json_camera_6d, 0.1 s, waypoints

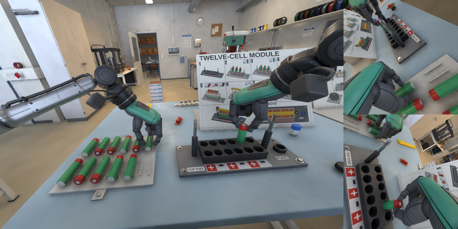R 201 31 340, 24 79 57, -69 -28 67, 6, tips 16 33 124, 16 62 125, 7 46 63, -10 43 56, -22 42 51. L -72 88 395, -3 90 44, -100 -1 -6, 12, tips 15 -28 124, 15 -66 125, 6 -43 75, -10 -40 66, -21 -39 60. Base. Head 9 4. Camera 269, -6 -90 -43
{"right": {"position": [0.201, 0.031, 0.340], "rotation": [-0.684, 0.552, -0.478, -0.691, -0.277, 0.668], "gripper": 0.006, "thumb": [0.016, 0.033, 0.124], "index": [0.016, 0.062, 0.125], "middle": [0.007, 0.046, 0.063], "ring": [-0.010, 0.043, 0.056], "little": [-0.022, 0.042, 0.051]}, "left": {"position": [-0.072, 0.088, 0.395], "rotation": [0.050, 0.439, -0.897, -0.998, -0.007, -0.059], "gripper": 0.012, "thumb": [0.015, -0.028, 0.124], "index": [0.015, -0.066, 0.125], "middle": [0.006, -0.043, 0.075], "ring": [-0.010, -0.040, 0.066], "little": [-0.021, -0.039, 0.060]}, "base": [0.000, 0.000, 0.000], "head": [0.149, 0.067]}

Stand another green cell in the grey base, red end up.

{"right": {"position": [0.201, 0.034, 0.342], "rotation": [-0.683, 0.552, -0.478, -0.691, -0.277, 0.667], "gripper": 0.000, "thumb": [0.018, 0.050, 0.118], "index": [0.018, 0.047, 0.120], "middle": [0.007, 0.044, 0.064], "ring": [-0.010, 0.043, 0.056], "little": [-0.021, 0.041, 0.051]}, "left": {"position": [-0.072, 0.089, 0.396], "rotation": [0.052, 0.431, -0.901, -0.998, -0.007, -0.061], "gripper": 0.011, "thumb": [0.015, -0.027, 0.124], "index": [0.015, -0.067, 0.125], "middle": [0.006, -0.043, 0.075], "ring": [-0.010, -0.040, 0.066], "little": [-0.021, -0.040, 0.059]}, "base": [0.000, 0.000, 0.000], "head": [0.148, 0.069]}
